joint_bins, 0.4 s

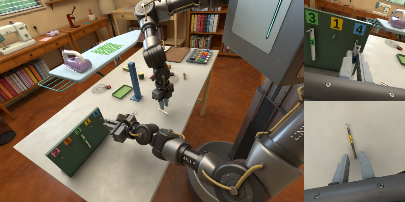R joints 82 14 -119 107 -62 -16 52, 410 -118 48, 0 0 -100, -77 -64 0, 22. L joints 35 19 -67 79 15 -14 -138, 672 23 119, 83 -53 -17, -54 -84 0, 11. Torso joints 825. Base. Camera 463 474 597, 1 -76 -65, -99 8 -11

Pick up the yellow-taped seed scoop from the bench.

117 126 124 115 135 122 118 37 134 117 128 107 125 136 130 0 128 128 128 128
